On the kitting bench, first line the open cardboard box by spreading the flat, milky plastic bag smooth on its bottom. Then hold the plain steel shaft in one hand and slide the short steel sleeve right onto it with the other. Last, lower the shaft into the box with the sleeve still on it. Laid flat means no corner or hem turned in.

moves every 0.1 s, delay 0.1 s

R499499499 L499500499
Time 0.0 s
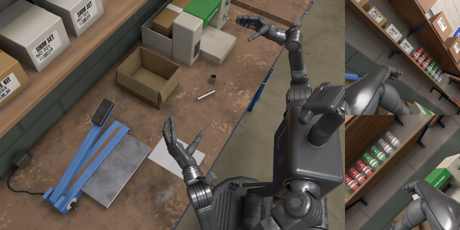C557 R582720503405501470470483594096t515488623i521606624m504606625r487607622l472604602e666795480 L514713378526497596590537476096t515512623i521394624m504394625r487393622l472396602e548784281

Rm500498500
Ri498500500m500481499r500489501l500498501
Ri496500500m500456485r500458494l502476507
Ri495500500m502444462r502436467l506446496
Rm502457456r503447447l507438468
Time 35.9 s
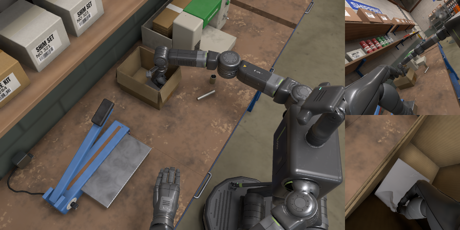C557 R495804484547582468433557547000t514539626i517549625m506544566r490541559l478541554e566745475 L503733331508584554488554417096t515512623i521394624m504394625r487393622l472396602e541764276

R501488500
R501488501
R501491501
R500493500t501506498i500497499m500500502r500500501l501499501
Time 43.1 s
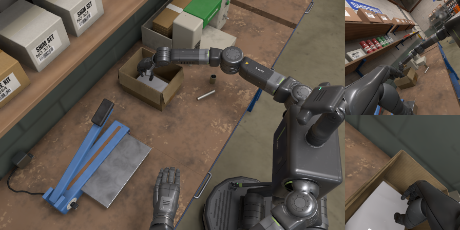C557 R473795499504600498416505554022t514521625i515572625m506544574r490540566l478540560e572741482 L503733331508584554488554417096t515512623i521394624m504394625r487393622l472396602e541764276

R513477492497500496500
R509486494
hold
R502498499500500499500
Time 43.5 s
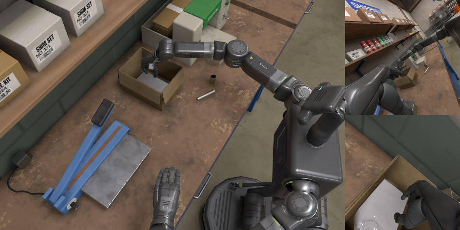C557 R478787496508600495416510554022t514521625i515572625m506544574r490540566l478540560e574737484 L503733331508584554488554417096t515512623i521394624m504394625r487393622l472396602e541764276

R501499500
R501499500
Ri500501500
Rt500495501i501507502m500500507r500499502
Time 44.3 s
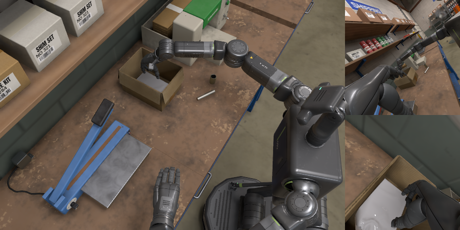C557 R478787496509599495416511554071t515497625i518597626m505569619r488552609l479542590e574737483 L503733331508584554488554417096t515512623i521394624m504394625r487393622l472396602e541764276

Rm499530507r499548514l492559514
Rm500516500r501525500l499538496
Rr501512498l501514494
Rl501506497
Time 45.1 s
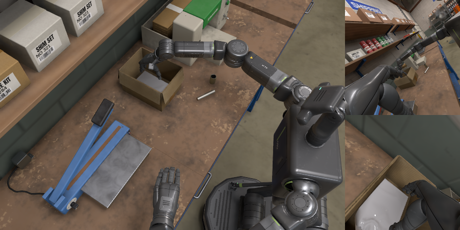C557 R478787496509599494416511554089t515497624i521601625m504601625r488601622l472598605e574737483 L503733331508584554488554417096t515512623i521394624m504394625r487393622l472396602e541764276

Rt500507500m500495500l500495502
R500501498499500498500t500507500i500496500m500495500r500495500l500495502
R500501499t500507500i500495500m500495500r500495500
R500501498498500498500t500507500i500495500m500495500r500495500l500495502
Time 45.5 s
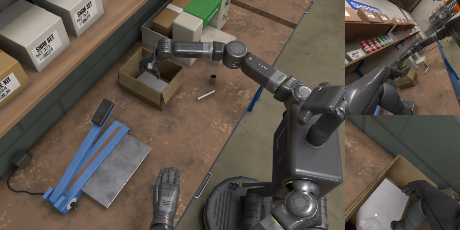C557 R478787495512599493417514554075t515505624i521595625m504595625r488595622l472592608e572738481 L503733331508584554488554417096t515512623i521394624m504394625r487393622l472396602e541764276

R500501499t500507500i500495500m500495500r500495500l500492501
R500501499499500498500i500495500m500495500r500495500
R500501499499500498500t500505500i500495500m500495500r500495500
R500501499499500498500i500495500m500495500r500495500l500496500
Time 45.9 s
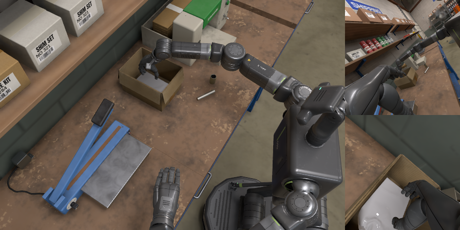C557 R477788495515599491417517553062t515512624i521588625m504588625r488589622l472584609e569738479 L503733331508584554488554417096t515512623i521394624m504394625r487393622l472396602e541764276

R500501498499500498500t500504500i500495500m500495500r500495500l500495500
R500501498498500498500t500503500i500495500m500495500r500495500l500495500
R500501498t500503500i500495500m500495500r500495500l500495500
R501503498499500499500t500503500i500495500m500495500r500495500l500495500
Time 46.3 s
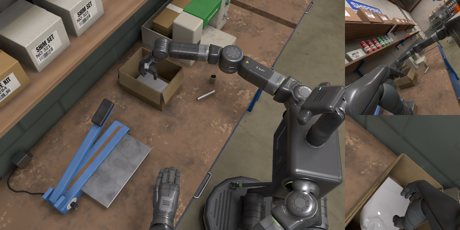C557 R477789494517598489418521553052t515516624i521582625m504582625r488583622l472579609e567739476 L503733331508584554488554417096t515512623i521394624m504394625r487393622l472396602e541764276

R502504498499500499500t500503500i500495500m500495500r500495500l500495500
R502506497498500499500t500503500i500495500m500495500r500495500l500495500
R501506496498500499500t500503500i500495500m500495500r500495500l500495500
R501507496498500499500t500503500i500495500m500495500r500495500l500495500
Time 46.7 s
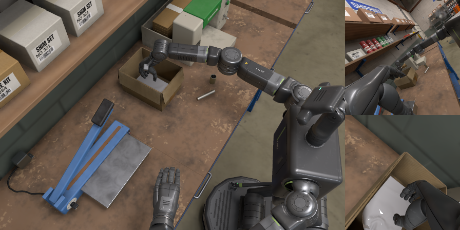C557 R477792493519597486418523552042t515519624i521576625m504576625r488577622l472572609e566740474 L503733331508584554488554417096t515512623i521394624m504394625r487393622l472396602e541764276

R502507496498500499500t500503500i500495500m500495500r500495500l500495500
R502507496498500499500t500503500i500495500m500495500r500495500l500495500
R502506496499500499500t500503500i500495500m500495500r500495500l500495500
R502506496499500499500t500504500i501495500m500495500r500495500l501495500
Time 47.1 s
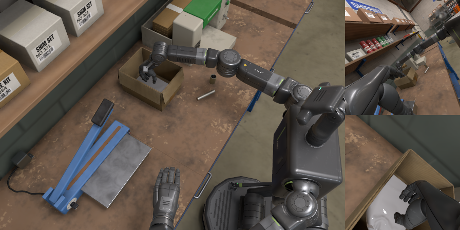C557 R477795491520597484418526552033t515522624i520570625m504570625r488570622l472566609e565742473 L503733331508584554488554417096t515512623i521394624m504394625r487393622l472396602e541764276

R502507496498500499500i501495500m500495500r500495500l501495500
R502507496498500499500t500504500i500495500m500495500r500495500l500495500
R501506496498500499500t500504500i500495500m500495500r500495500l500495500
R501506497498500499500t500504500i500495500m500495500r500495500l500495500
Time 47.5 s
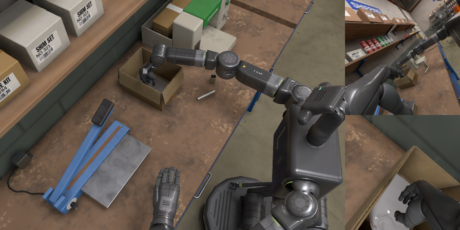C557 R477798489522596482419528551023t516526624i521564625m504564625r488564622l472560609e564743471 L503733331508584554488554417096t515512623i521394624m504394625r487393622l472396602e541764276

R502507497498500498500t499504500i500495500m500495500r500495500l500495500
R502507496t499504500i500495500m500495500r500495500l500495500
R502506496499500499500t500504500i500494500m500495500r500495500l500496500
R502506497499500499500t500505500i500494500m500495500r500495500
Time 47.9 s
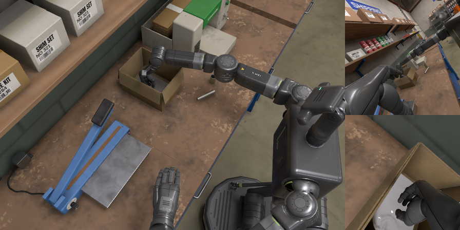C557 R477801488524595479420531550012t515531624i521558626m504558625r488558622l472554609e562745469 L503733331508584554488554417096t515512623i521394624m504394625r487393622l472396602e541764276

R502506497498500499500t500505500i500494500m500495500r500495500
R502507496t500505500i500494500m500495500r500495500
R503507497t500505500m500495500r500496500
R503507498t500505500m500497500
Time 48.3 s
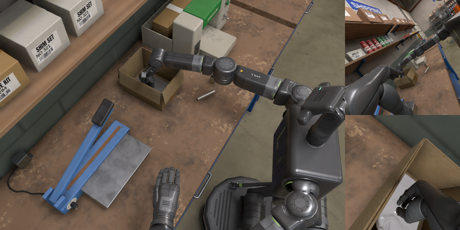C557 R477804486525594478420533550000t515537624i521551626m504552626r488552622l472553609e562747467 L503733331508584554488554417096t515512623i521394624m504394625r487393622l472396602e541764276

R503506499499500499500t500505500
R503505498t500505500
R502504498t500503499i500498499m500499499
R502503499t501507497i499496498m500498499
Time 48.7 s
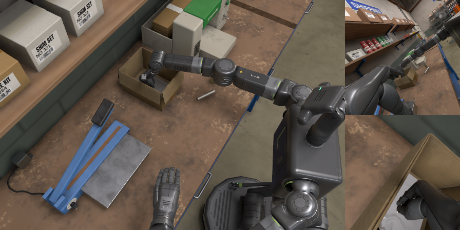C557 R477807486526594477420534550000t515540625i521551626m504550625r488551622l472553609e561748466 L503733331508584554488554417096t515512623i521394624m504394625r487393622l472396602e541764276

R502501499t500503499i499497499m500499500
Rt500504499m500499500
hold
Rt501504499
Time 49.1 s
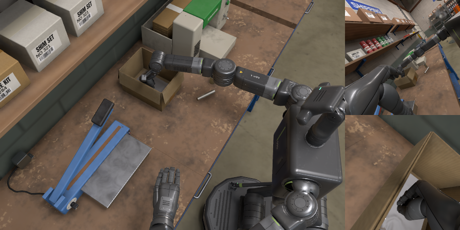C557 R477808486526594477420534550000t515541624i521551626m504550625r488551622l472553609e561748466 L503733331508584554488554417096t515512623i521394624m504394625r487393622l472396602e541764276

Rt501503499
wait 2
R503502499
R504505499
R506509498499500500500
R507510497498500500500
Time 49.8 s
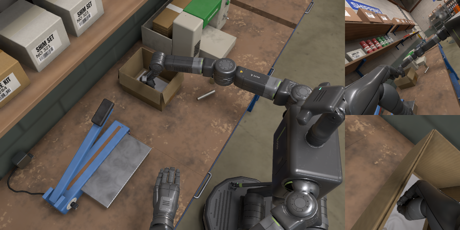C557 R478810485526594477420534549000t515541624i521551626m504550625r488551622l472553609e563749469 L503733331508584554488554417096t515512623i521394624m504394625r487393622l472396602e541764276

R508508495498499499500
R509503495498500497500
R509500493497500496500
R509499492497500496500
